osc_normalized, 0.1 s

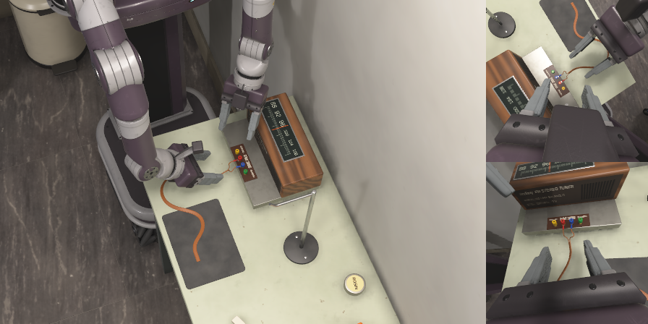R 432 -23 59, -4 73 -68, 100 4 -1, 60. L 408 57 150, 34 -34 -88, -72 -70 -1, 60. Camera 1291 -375 1782, -43 22 -88, 41 91 3

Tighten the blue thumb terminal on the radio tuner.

[0.000, -0.051, 0.104, 0.000, 0.000, 0.000, -0.27, 0.000, 0.000, 0.000, 0.000, 0.000, 0.000, -0.28]
